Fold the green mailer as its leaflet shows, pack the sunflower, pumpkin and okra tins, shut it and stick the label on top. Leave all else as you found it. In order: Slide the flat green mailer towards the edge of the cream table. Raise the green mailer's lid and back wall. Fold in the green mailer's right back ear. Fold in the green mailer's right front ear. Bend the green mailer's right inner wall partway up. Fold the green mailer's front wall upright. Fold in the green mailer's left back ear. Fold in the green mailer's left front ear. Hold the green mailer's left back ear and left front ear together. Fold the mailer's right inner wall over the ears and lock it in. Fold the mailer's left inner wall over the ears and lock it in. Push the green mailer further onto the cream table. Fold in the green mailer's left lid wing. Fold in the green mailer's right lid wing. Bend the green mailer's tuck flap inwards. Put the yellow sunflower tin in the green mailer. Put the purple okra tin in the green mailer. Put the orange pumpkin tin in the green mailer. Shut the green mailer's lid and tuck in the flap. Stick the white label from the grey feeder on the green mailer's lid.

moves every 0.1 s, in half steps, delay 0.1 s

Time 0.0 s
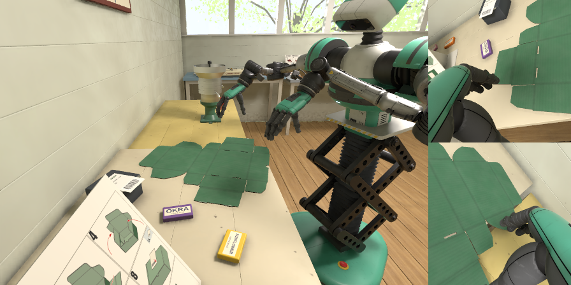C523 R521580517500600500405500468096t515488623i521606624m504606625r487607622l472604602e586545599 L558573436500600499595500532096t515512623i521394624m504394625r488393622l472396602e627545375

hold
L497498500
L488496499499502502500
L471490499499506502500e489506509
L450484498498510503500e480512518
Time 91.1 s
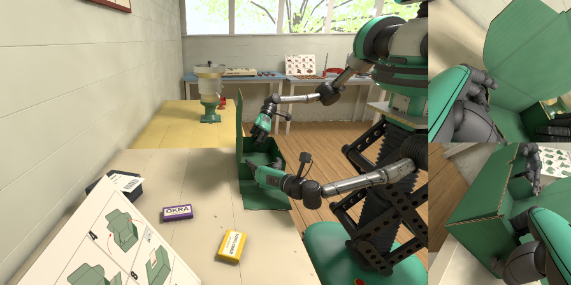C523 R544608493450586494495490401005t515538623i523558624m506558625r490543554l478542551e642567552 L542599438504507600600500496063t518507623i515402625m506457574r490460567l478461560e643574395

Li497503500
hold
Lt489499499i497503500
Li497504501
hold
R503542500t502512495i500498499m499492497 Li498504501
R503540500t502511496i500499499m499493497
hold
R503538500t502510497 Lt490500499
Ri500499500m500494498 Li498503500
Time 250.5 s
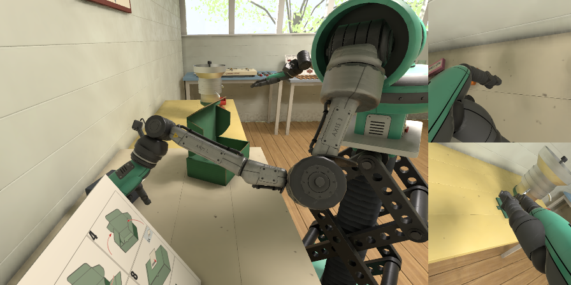C523 R565565533485598514428480567029t555604574i527643597m504653602r482645598l460623585e670550521 L446594367494600507581500559096t515512623i524398626m506394625r490459566l479461559e546564347

L522500456500492500500e524498480 B504502483
L522500456500494500500 B504501484
L520500458500494500500 B504501484
L519498464500494500500 B503501484
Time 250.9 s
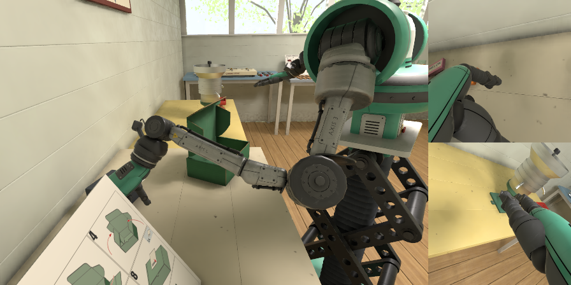C523 R569565536486598515432480570029t555604574i527643597m504653602r482645598l460623585e674550519 L446594367495600507580500559096t515512623i524398626m506394625r490459566l479461559e546564347

L517500466500494500500 B503501486
L517500466500494500500 B503501487
L515498469 B503501488
L513500472498496499500 B503501489
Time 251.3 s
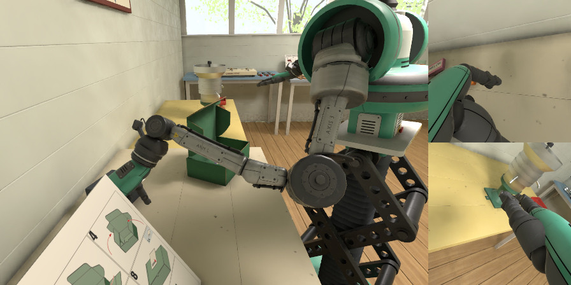C523 R573565539487598515435480573029t555604574i527643597m504653602r482645598l460623585e677550517 L446594368494600507580500559096t515512623i524398626m506394625r490459566l479461559e547565348

L512500477498496499500 B503501491
L510500480500496500500 B502501492
L507500483 B501501494
L507500487500498500500 B501500495
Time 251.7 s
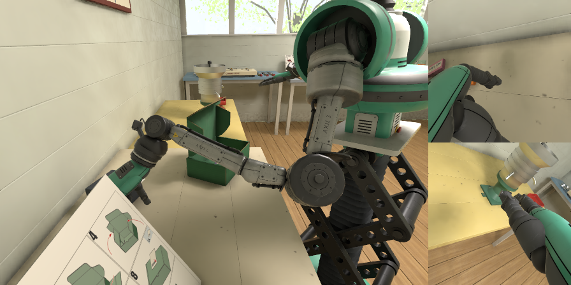C523 R575565540487598515437480575029t555604574i527643597m504653602r482645598l460623585e678550516 L445594368495600507580500559096t515512623i524398626m506394625r490459566l479461559e547565349

L504500491 B501500497
L502500497
hold
hold
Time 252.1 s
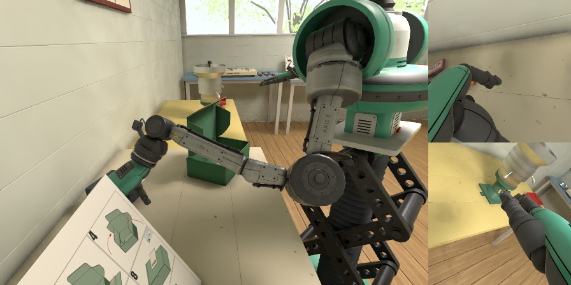C523 R576565541487598516437480575029t555604574i527643597m504653602r482645598l460623585e679550515 L446594368495600507580500559096t515512623i524398626m506394625r490459566l479461559e547565350

hold
hold
hold
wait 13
L486504485502486501500
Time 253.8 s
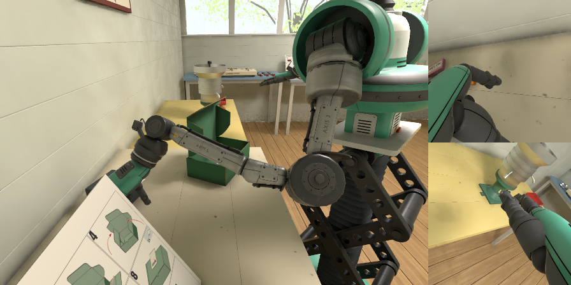C523 R576565541487598516437480575029t555604574i527643597m504653602r482645598l460623585e679550515 L446594367495600507580500559096t515512623i524398626m506394625r490459566l479461559e547565350

L472510470502472504500
L466512465502466504500
L467512464500466503500
L465510463500464503500
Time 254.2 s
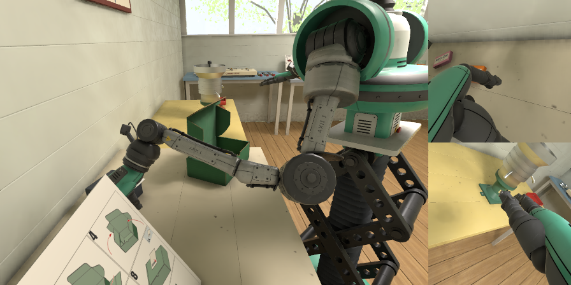C523 R576565541487598516437480575029t555604574i527643597m504653602r482645598l460623585e679550515 L441596363492599507570501571096t515512623i524398626m506394625r490459566l479461559e543565353

L465510463502464504500
L466510465502466504500
L467512467502466504500
L467510464502466504500
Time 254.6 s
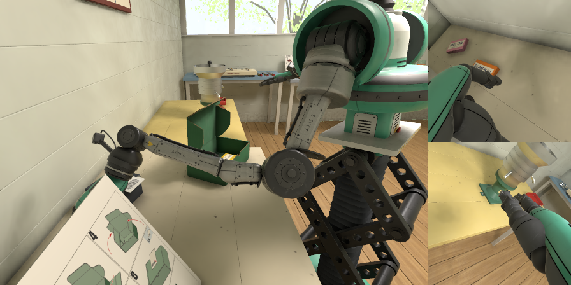C523 R576565541487598516437480575029t555604574i527643597m504653602r482645598l460623585e679550515 L433598355488599506549501587096t515512623i524398626m506394625r490459566l479461559e535565358

L467512464502466504500
L466510465502466504500e453476518
L469510468500468503500
L481504479500480503500
